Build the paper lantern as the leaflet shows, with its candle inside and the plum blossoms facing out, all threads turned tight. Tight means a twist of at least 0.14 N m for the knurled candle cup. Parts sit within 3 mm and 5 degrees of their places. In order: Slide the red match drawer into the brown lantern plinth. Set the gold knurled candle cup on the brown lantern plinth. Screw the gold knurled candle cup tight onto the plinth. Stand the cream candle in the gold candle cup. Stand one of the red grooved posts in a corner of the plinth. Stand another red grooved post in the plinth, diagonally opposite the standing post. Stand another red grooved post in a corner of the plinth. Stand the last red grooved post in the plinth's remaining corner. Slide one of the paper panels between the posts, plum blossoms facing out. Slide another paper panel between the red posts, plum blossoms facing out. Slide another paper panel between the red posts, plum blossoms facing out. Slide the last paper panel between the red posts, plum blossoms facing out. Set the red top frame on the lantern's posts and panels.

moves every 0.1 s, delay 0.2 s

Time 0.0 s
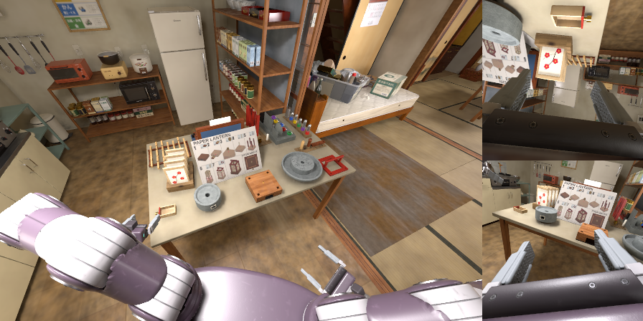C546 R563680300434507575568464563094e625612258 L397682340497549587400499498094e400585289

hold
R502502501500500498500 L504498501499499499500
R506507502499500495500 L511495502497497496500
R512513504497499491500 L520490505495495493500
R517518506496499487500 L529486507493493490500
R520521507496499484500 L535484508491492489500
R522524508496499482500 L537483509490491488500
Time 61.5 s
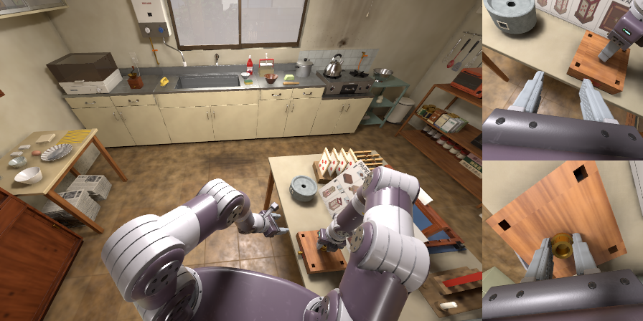C546 R592716318500600500597500475032e588589311 L546691337571564529537500407057e488589301

R500499499
hold
R499496499
R499488499
R498479500
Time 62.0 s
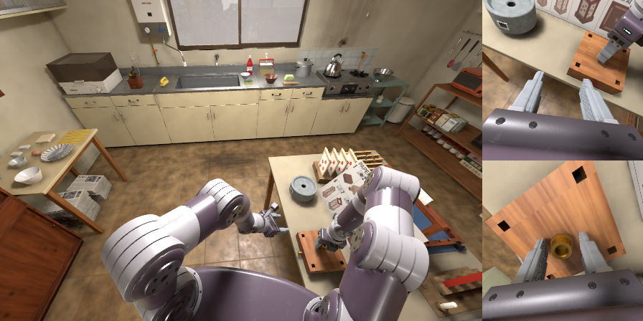C546 R593716318500600500597500475050e588589311 L546691337571564529537500407057e488589301

R497473501501500499500
R496470503
R494472506503501499500
R491478510504501499500
R490481513506501499500
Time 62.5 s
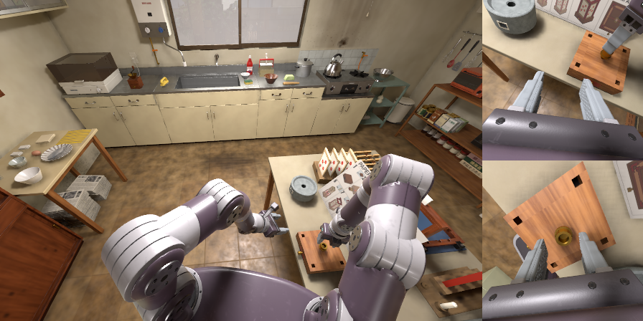C546 R592704320501600502597499475050e586578310 L546691337571564529537500407057e488589301

R490482513506500498500
R488480515508500497503
R483473524511501497500
R479466532514502496503
R477463536516502495500
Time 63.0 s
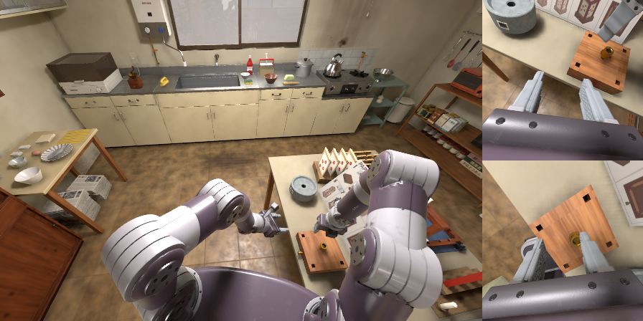C546 R587693328505599514596499473053e577570304 L546691337571564529537500407057e488589301

R477463536516502495503
R477462536516502496500
R477462536516502496500
R478462536516502495500
R478462535516501495500
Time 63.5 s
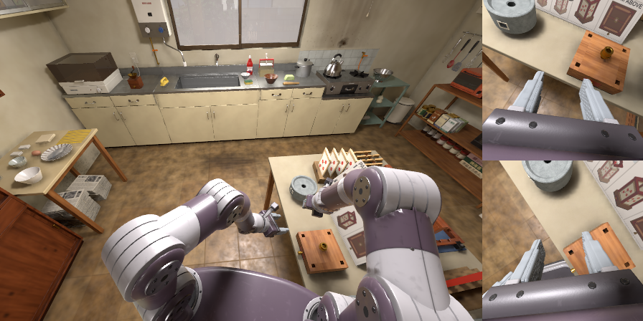C546 R576675348515590540595498469059e561564289 L546691337571564529537500407057e488589301

R478461535516501495500
R478463534515502496503e488503492
R480466531514502496500e490500499
R483470527512501496500e492500502
R487477520510500497500e494499502
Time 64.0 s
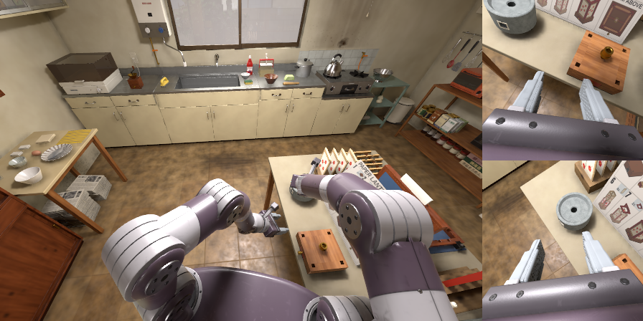C546 R565655367524574563594499465062e552566280 L546691337571564529538500407057e488590301

R492484513507500499500e496500502
R496492505e498501501
R498497500501500500500e499501500
Re500500499
hold
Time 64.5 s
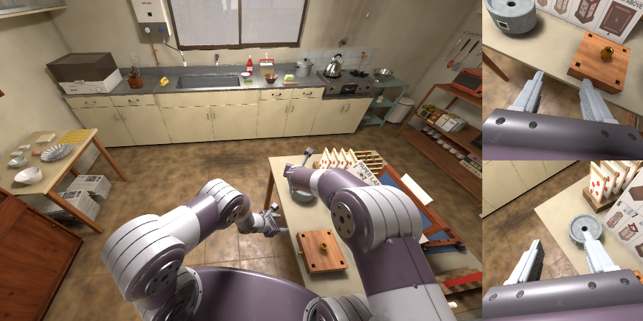C546 R560647375527565571593500464062e549565281 L546691337571564529538500407057e488590301

R500499499
hold
B501499497
B502498490
B503497480
B505495471
B507493462
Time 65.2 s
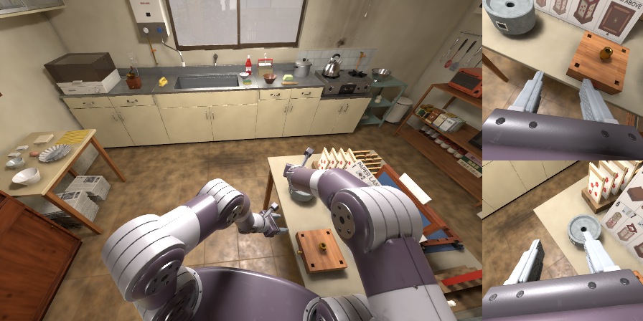C546 R561647375527565571593500464062e549565281 L546691337571564529537500407057e489590301

B508492453
B509490445
B510489439
B511488433
B512487426
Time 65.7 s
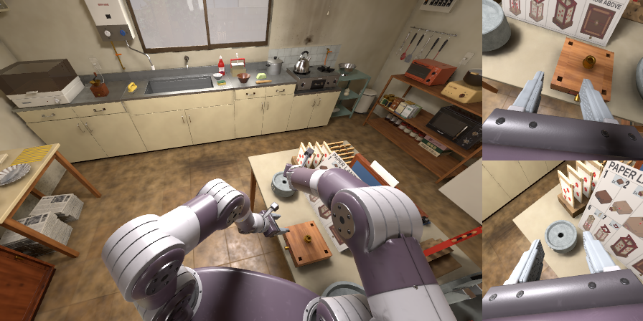C546 R560647375527565571593500464062e549565280 L546691337571564529537500407057e489590301

B513486422
B513485420
B513485418
B513485417
B513485417
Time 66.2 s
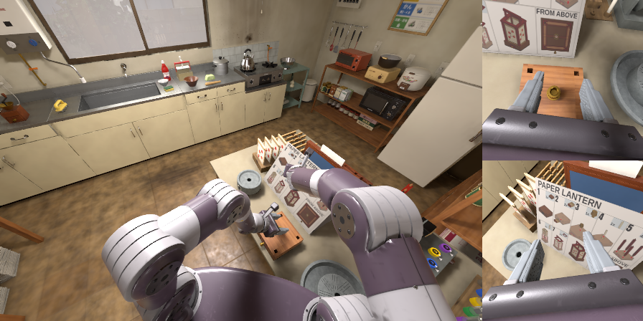C546 R560647375527565571593500464062e549565280 L546691337571564529538500407057e489590301

B513485418
B513485420
B513486425
B512487430
B511488434
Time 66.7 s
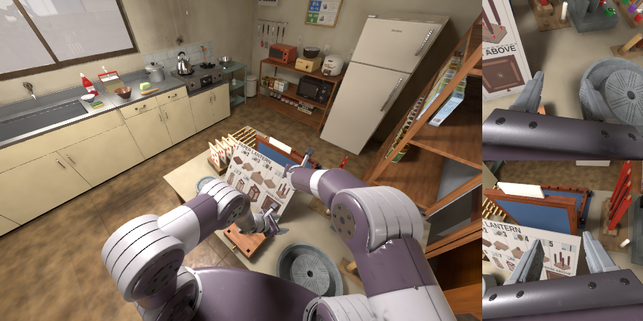C546 R560647375527565571593500464062e549565280 L546691337571564529538500407057e488590301

B510490441
B508491449
B507492457
B506494465
B505496474
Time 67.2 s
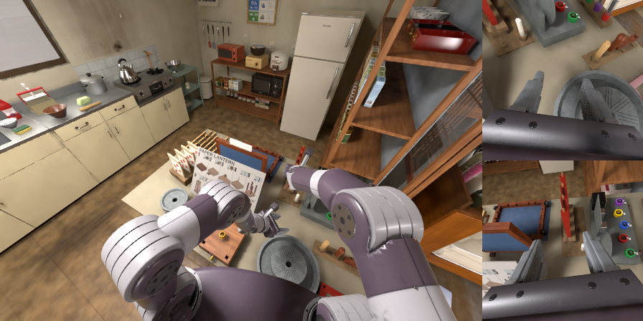C546 R560647375527565571593500464062e549565280 L546691337571564529538500407057e488589301

B503497484
R498499499
hold
hold
hold
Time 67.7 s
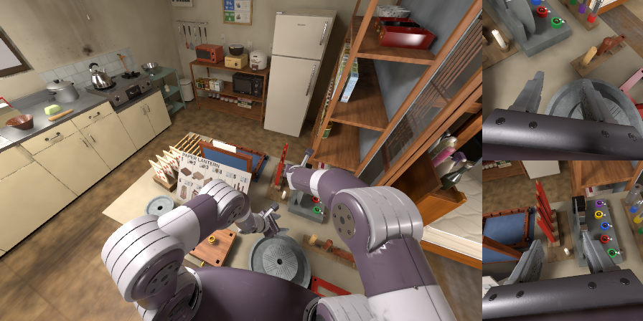C546 R560647375527565571593500464062e549565280 L546691337571564529538500407057e488590301

hold
hold
hold
hold
L501502508500498500500
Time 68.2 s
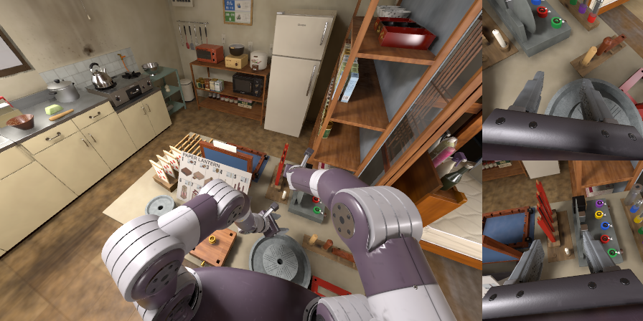C546 R560647375527565571593500464062e549565280 L546691337571564529537500407057e488590301

L503506518501497499497
L504510528501495498500
L505512537501493498500
L506514544501492498500
L507515548502491498500
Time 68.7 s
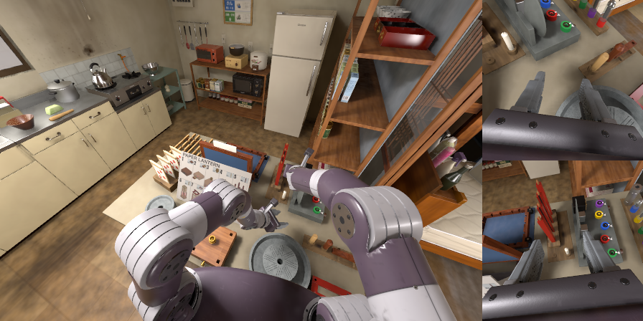C546 R560647375527565571593500464062e549565280 L548694347571563533542500409054e489594304

L507516549502490498500
L507516549502490498500
L506516550502491498500
L507516548502491498500
L510518545501492498500
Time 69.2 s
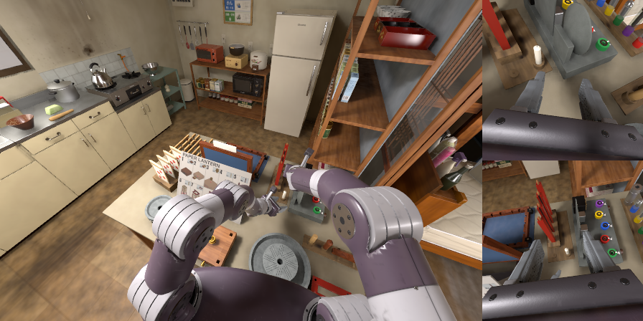C546 R560647375527565571593500464062e549565280 L552703372567559545556500417054e492608315

L515520538501494499500
L518519529
L519517520501498500500
L516513513
L512510509
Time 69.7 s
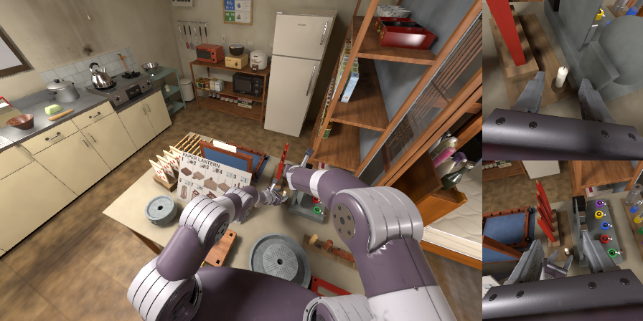C546 R560647375527565571593500464062e549565280 L559713392563558552563499423054e496627323

L506505505
hold
hold
hold
L502500501
L504502503500501500460
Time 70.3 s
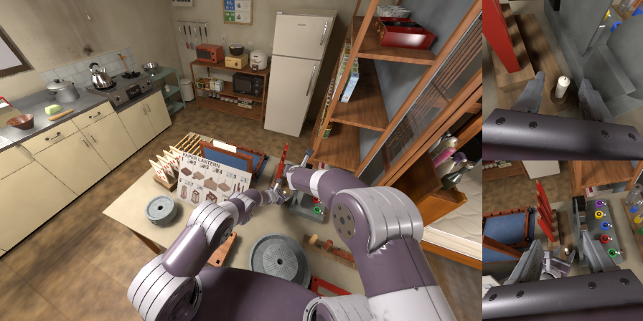C546 R560647375527565571593500464062e549565280 L563717396563557552564500423054e499636324

L503502502500501500460
L501500500500500500460
hold
hold
hold
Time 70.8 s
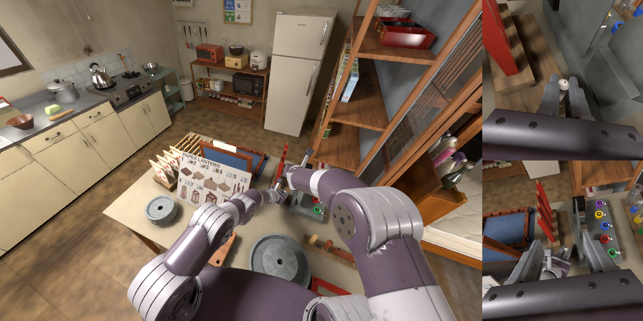C546 R560647375527565571593500464062e549565280 L565718397563557552564500423015e499638325

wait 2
L499497499
L499489499
L498480498
L495474492
L489471484500501500500
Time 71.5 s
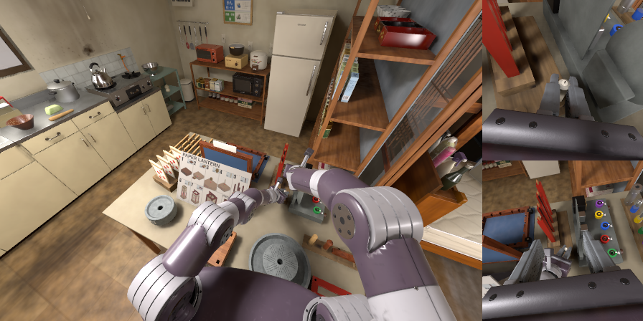C546 R560647375527565571593500464062e549565280 L565716397563557552564500423015e500636325

L482471473500502500500
L476472465
L473474461499502500500
L473474460499503500500
L473475461
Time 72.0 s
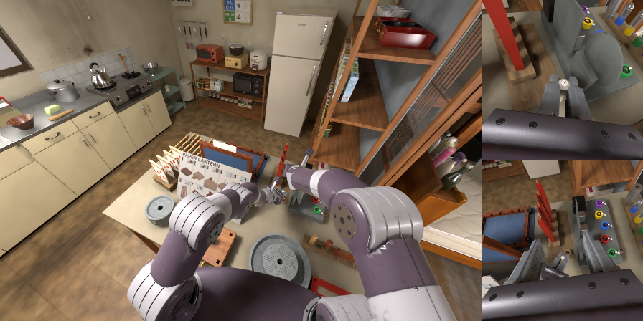C546 R560647375527565571593500464062e549565280 L556701385564557551563500422015e496617320

L473476461499502500500
L473475461499502500500
R499500500500500500496 L474475461499503500500
R498504507 L476477464
R497509517500500500493e499505508 L479480469499502499500e487474485
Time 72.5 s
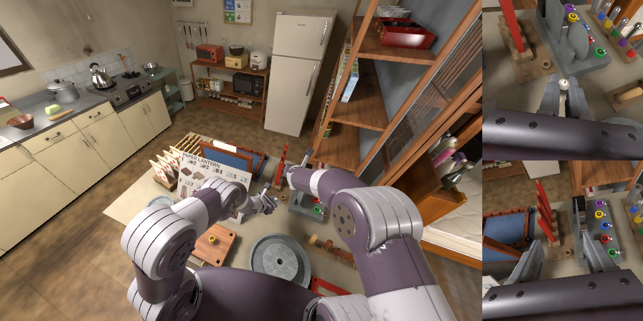C546 R560647375527565571593500464062e549565280 L542688364566558549560499420015e487596309

R496516528e499510511 L485485477e492479493
R495522537500500500493e499515516 L490490484e496484497
R495527544 L495495491500501500500e499492500
R494528547 L498498497e499497501
R493528547500499499500
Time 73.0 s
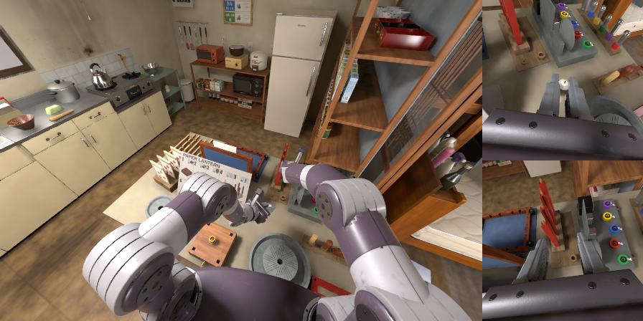C546 R559656388527566571593500464046e548573291 L534681352567558547558498419015e481584302

R493526545
R495526543
R499527541
R504526535
R507523529
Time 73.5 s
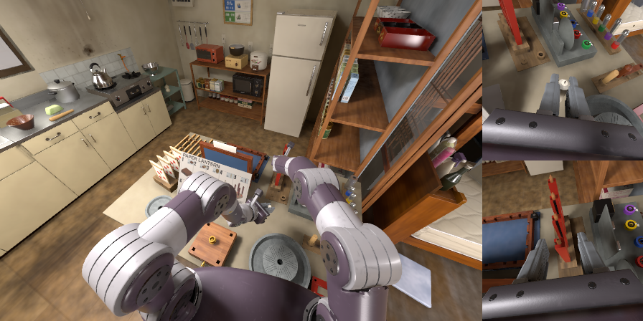C546 R556672412527566570594499465046e546591313 L534681351567557546558498418015e481584301

R508518521
R506512515
R503506507
R501501502
hold
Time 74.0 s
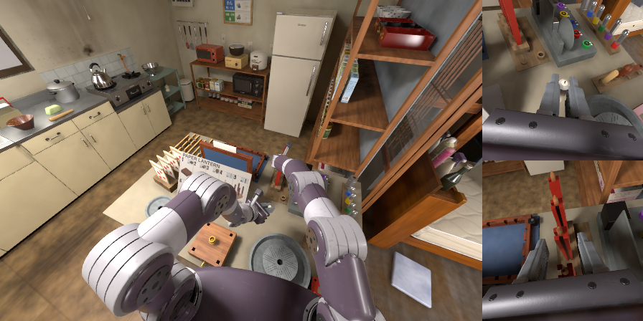C546 R559682425527566570594499465046e547607324 L534681351567557546558498418015e481584301

hold
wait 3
R501498499 L501499499
hold
hold
hold
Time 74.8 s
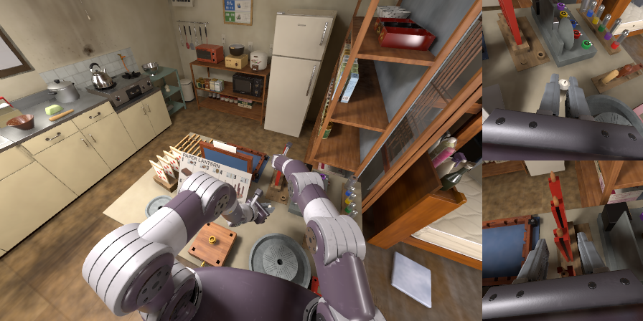C546 R560682425527565571594499465046e547608325 L534681351568557546558498418015e481584301

R500489498
R500479497
R501467495
R502461489
R507462476
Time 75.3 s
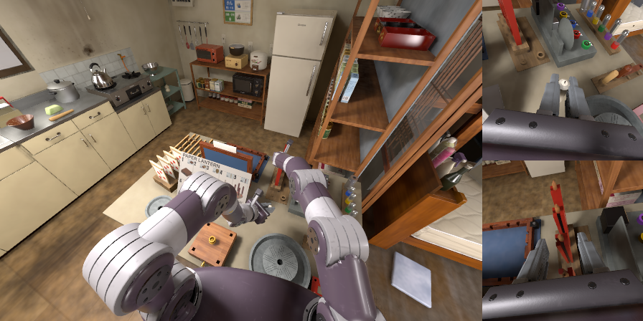C546 R560677425527565571594499465046e547604324 L534681351568557546558498418015e481584301

R511471463500500500510
R514483453
R515497451e508479466
R512511458
R509522469
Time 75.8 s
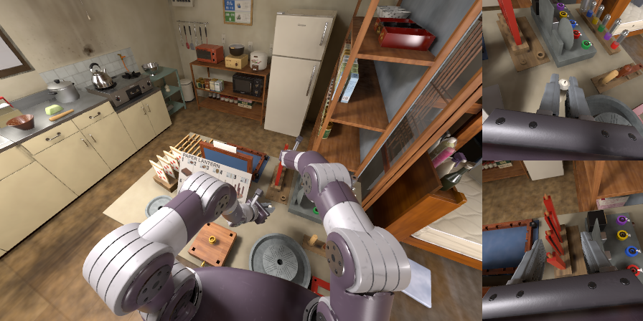C546 R565662409527565571594500465056e550586312 L534681351568557546557498418015e481584302

R505524482
R502520492
R500511497
hold
hold
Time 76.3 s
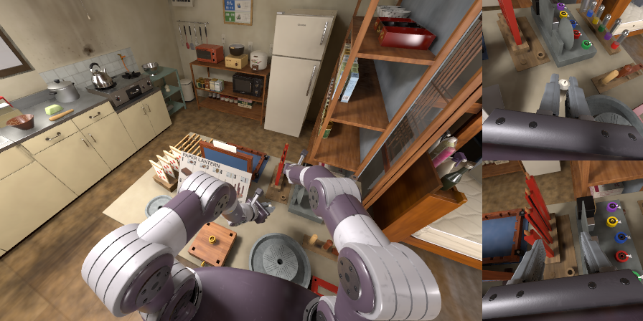C546 R568671398527565571594499465056e552588303 L534680352567558546558498418015e481583301

hold
B499501500
B495508500
B488521501
R497498497500500500500 B480535502
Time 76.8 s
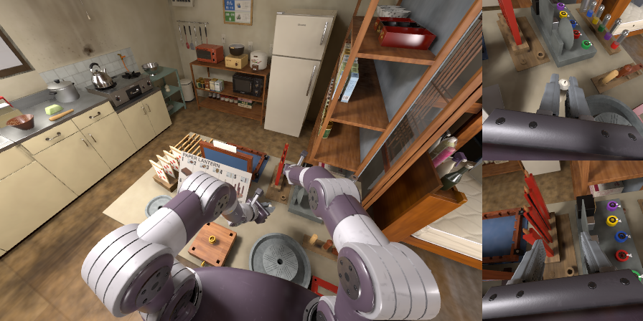C546 R568672398527565571594499465056e552589304 L534680351567558546558498418015e481583301

B476542503
B477541502
B482532502
B489519501
hold
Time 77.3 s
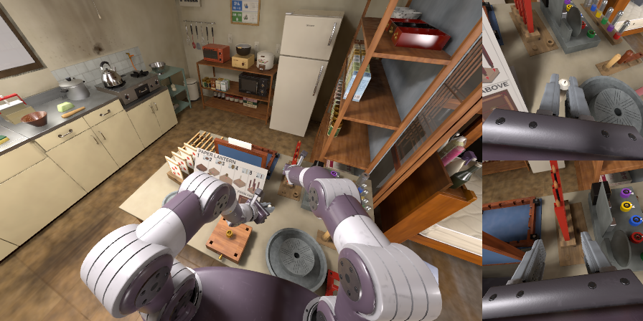C546 R569671398527565571594499465056e556588305 L535679352568557546558498418015e485583303

hold
hold
hold
hold
hold
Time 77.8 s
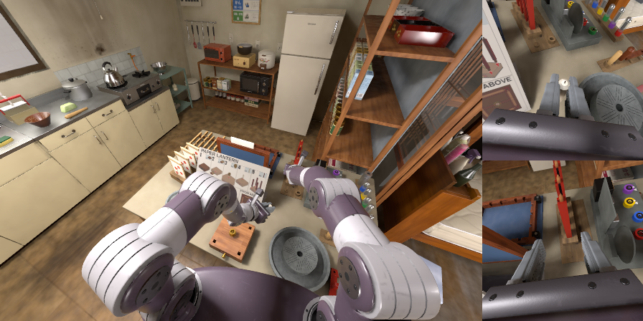C546 R567672398526566571594500465056e551589303 L533680351567558546558498418015e479583301

hold
R501500500
hold
hold
R503502505500500500496
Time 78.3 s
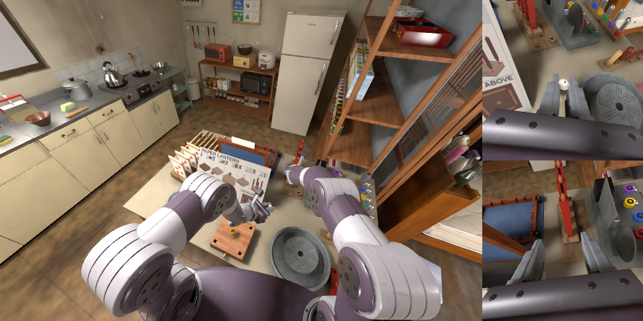C546 R568672398527566571594500465056e552589304 L534680351567558546558498418015e481583301

R507506512500500500490
R511511520
R514514525500501500500
R516516528
R516517528
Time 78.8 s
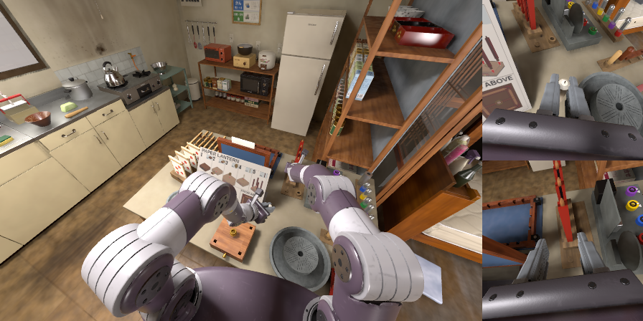C546 R571675405527566570594500465046e554592309 L534680352567557546558498418015e481583301

R514516525
R511516522
R508513517
R505509512
R502504506
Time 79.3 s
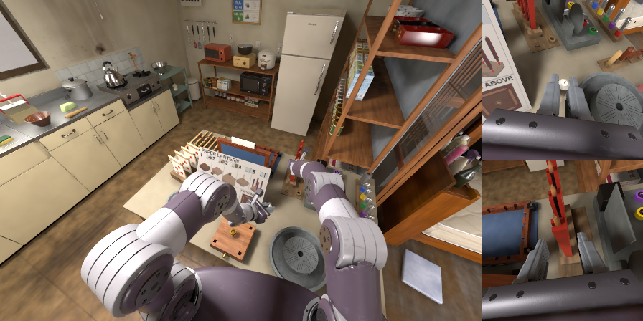C546 R579685418527566570593500464046e558604321 L534680351567557546558498418015e481583301

hold
hold
hold
hold
R500500502
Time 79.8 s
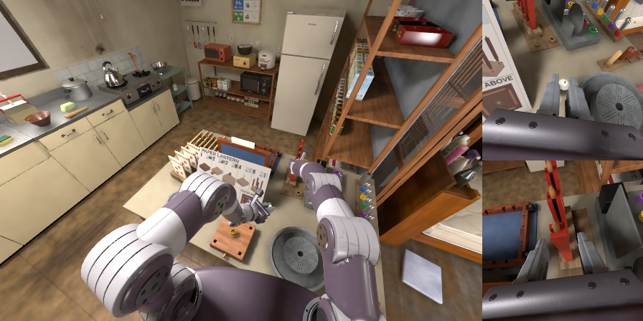C546 R580687421527566570593500464046e559608324 L534680351568557546558498418015e481583301

R501502504500500499460
R501502503500500499460
R500500501501500500460
R500498499501500500481
hold
hold
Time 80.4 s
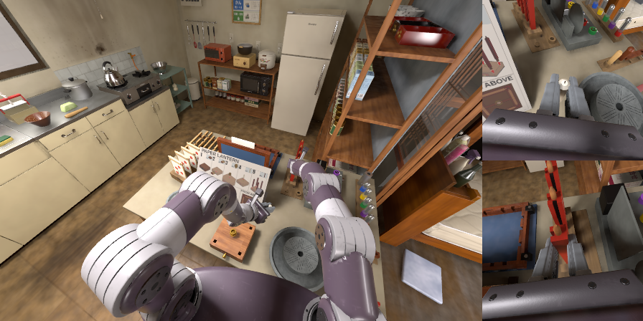C546 R580688422527566570593499464019e559609325 L534680351568557546558498418015e481583301

R499497499
R499489499
R499480499
R498472497
R494467493
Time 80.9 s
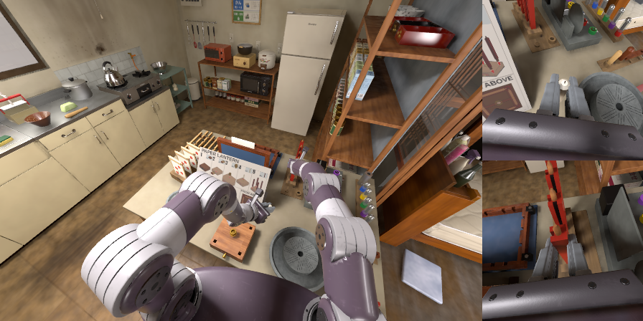C546 R580686422528565570593499464019e558608324 L534680351568557546558498418015e481583301

R485464485
R476465478500501500500
R472464474
R471464472499502500500
R472464473
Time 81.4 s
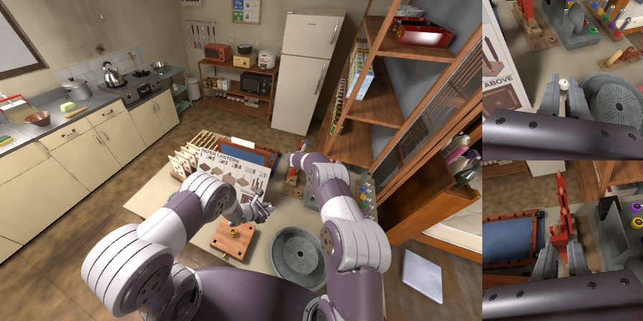C546 R574670417528565571593499464019e555592319 L534680351568558546558498418015e480583301

R472465474
R474467476500501500500
R478471478
R483478483
R488485488
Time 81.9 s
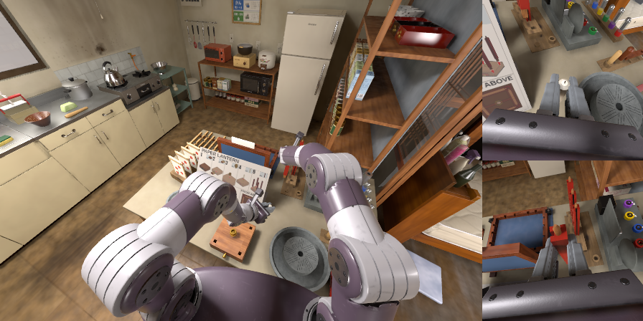C546 R560651405529565570593499462019e547573307 L534680351568557546558498418015e481583301

R494492494
hold
hold
hold
B499500500
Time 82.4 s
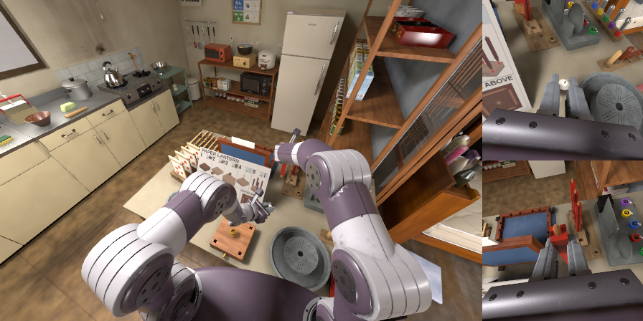C546 R555644400530565570592499462019e545566303 L534680352568557546558498418015e481583301

R500499498500501500500 B494502500
B484505500
R498498497500500500500 B471508500
B460511500
B451514500
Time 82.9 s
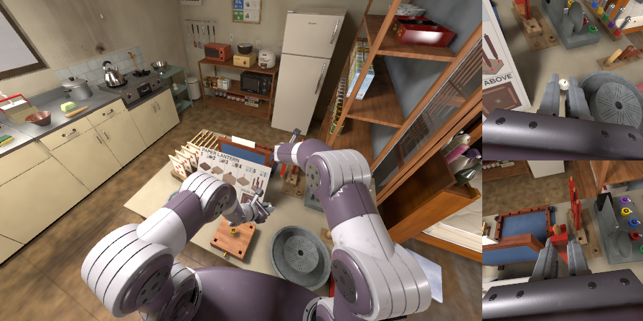C546 R555645399530566569592499461019e544566301 L534680350567558546558498418015e480583299

B443517500
B439518501
B436518501
B437518500
B440517500
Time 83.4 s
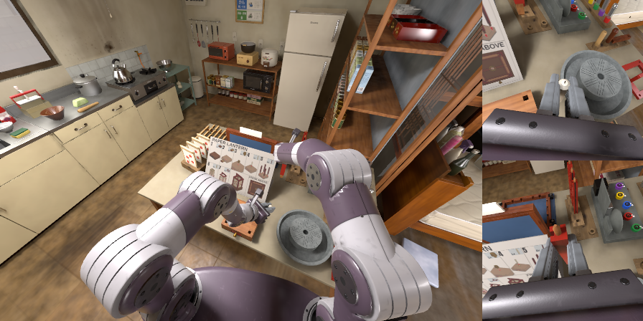C546 R555644399530565570592499461019e544566302 L534680351568557546558498418015e480583301

B446515500
R501500501 B453513500
B462511500
B473508500
B486504500
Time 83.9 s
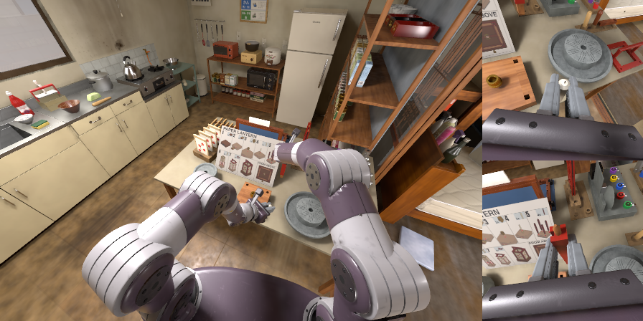C546 R555644400530565570592499461019e545567304 L534680352568557546558498418015e481583303

hold
hold
hold
hold
hold
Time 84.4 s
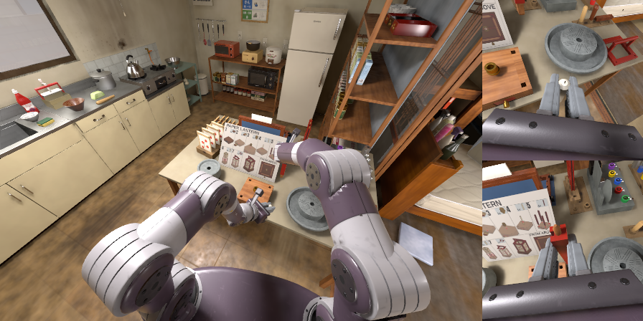C546 R555644400530565570592499461019e545566303 L534680352568557546558498418015e481583302

hold
hold
hold
hold
hold
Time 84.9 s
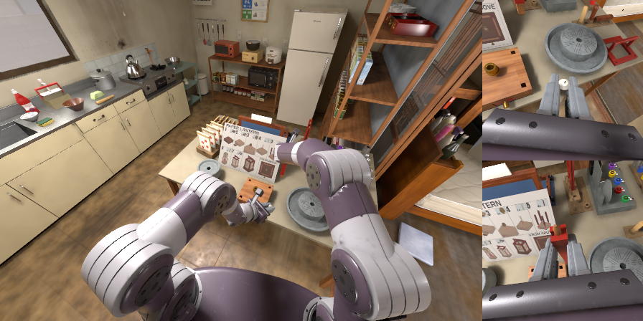C546 R555644400530565570592499461019e545566303 L534680352568557546558498418015e481583302

L500503497497499501500
L501508496494498503500
L502514496490497505500
L502518496487496506500
L502521496485496507500
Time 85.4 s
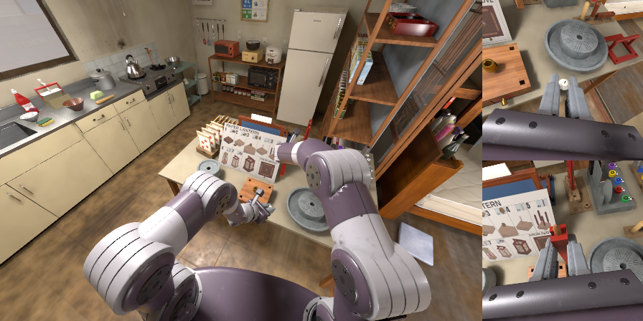C546 R555644400530565570592499461019e545566303 L534682351566561545559496419015e482583302

L502522496485495507500
L499522499486492508500
L497520502488490510500
L495518506491488511500
L493516511494487512500
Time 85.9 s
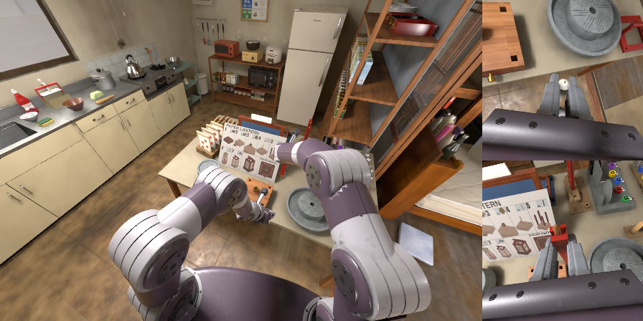C546 R555644400530565570592499461019e545566303 L535693350554578532568483428015e488585307

L491513517497486511500
L491510520499485510500
L492506522503484509500
Re500500501 L493502524506484508500e489536477
L493497526509483506500
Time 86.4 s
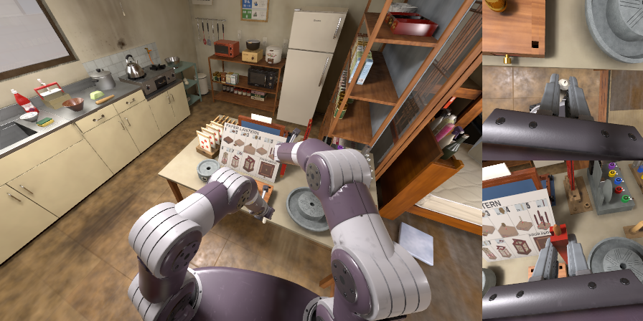C546 R555644399530565569592499461019e544566302 L531702357530590533585491449015e493590309

L495494529511484505500
Re500499501 L497491530512485503500e503521496
Re500498501 L499489529513486501500e505516500
Re500498501 L501486528514487499500e505516499
Re500499501 L503484526515488498500e505516499
